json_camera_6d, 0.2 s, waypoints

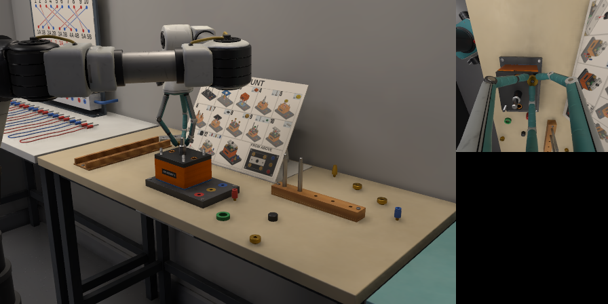R -136 -28 1452, 2 95 30, 95 -11 29, 18, tips 0 -13 199, 13 8 199, -14 9 199. Base. Camera 532, -1 -95 -31
{"arm": {"position": [-0.136, -0.028, 1.452], "rotation": [-0.313, -0.278, 0.908, 0.949, -0.111, 0.294], "gripper": 0.018, "thumb": [0.000, -0.013, 0.199], "index": [0.013, 0.008, 0.199], "middle": [-0.014, 0.009, 0.199]}, "base": [0.000, 0.000, 0.000]}

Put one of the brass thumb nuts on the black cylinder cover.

{"arm": {"position": [-0.134, -0.029, 1.455], "rotation": [0.597, -0.237, 0.766, 0.802, 0.171, -0.572], "gripper": 0.004, "thumb": [-0.001, 0.005, 0.193], "index": [-0.012, -0.003, 0.188], "middle": [0.012, -0.007, 0.187]}, "base": [0.000, -0.001, 0.001]}
